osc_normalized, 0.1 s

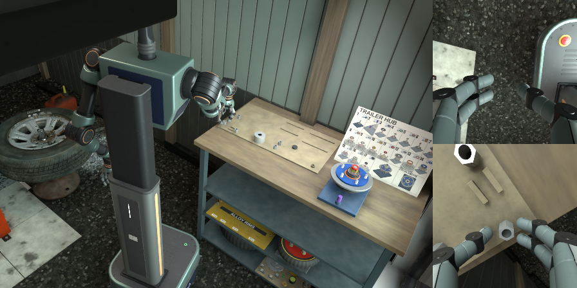R 597 -143 872, -1 0 -100, -68 73 1, 30, tips 0 -24 145, 12 23 147, -12 23 146. L 105 331 593, -2 12 -99, -8 -99 -12, 30, tips 0 24 145, 12 -23 147, -12 -23 147. Base. Camera -1011 -684 2028, 74 27 -62, 38 -92 6

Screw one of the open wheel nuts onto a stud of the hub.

[0.000, 0.000, 0.000, 0.000, 0.000, 0.000, 0.64, 0.000, 0.013, 0.000, 0.000, -0.016, 0.000, 0.000, -0.013, 0.000, 0.000, 0.000, 0.000, 0.000, 0.000, 0.000, 0.53, 0.000, 0.000, 0.000, 0.000, 0.000, 0.000, 0.000, 0.000, 0.000, 0.000, 0.000, 0.000]
